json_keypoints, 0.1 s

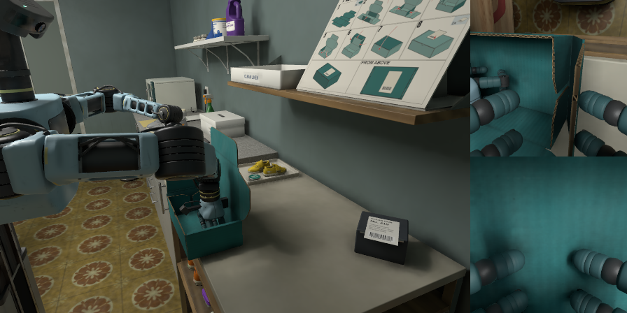R 461 -25 876, 0 0 -100, -1 100 0, 33, tips 19 -24 109, 19 25 109, -19 25 109, -19 -24 109. L 415 163 1014, 1 -40 -91, -2 91 -40, 41, tips 19 29 113, 19 -29 113, -19 -29 113, -19 29 113. Base. Camera 257 -784 1403, 33 88 -33, 93 -37 -4
{"right": {"points": [460.7, -24.9, 995.8, 461.4, -51.4, 875.9, 460.7, 1.2, 875.8], "thumb": [18.6, -24.2, 109.1], "index": [18.6, 24.6, 108.9], "middle": [-18.6, 24.5, 109.1], "ring": [-18.6, -24.1, 109.2]}, "left": {"points": [413.8, 211.1, 1124.2, 414.2, 190.7, 1002.0, 415.4, 134.6, 1026.9], "thumb": [18.6, 28.8, 113.0], "index": [18.6, -28.7, 112.9], "middle": [-18.6, -28.8, 113.0], "ring": [-18.6, 28.9, 113.0]}, "base": [0.0, 0.0, 0.000]}

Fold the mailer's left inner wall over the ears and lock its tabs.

{"right": {"points": [461.1, -25.9, 991.4, 461.5, -53.5, 871.4, 460.7, 1.6, 871.3], "thumb": [18.6, -25.8, 110.2], "index": [18.6, 26.7, 110.1], "middle": [-18.6, 25.7, 110.1], "ring": [-18.6, -24.8, 110.5]}, "left": {"points": [414.9, 175.1, 1131.9, 415.3, 158.1, 1009.3, 416.4, 101.4, 1032.4], "thumb": [18.6, 29.2, 112.6], "index": [18.6, -29.2, 112.8], "middle": [-18.6, -29.2, 112.8], "ring": [-18.6, 28.5, 113.4]}, "base": [0.1, 0.0, 0.000]}
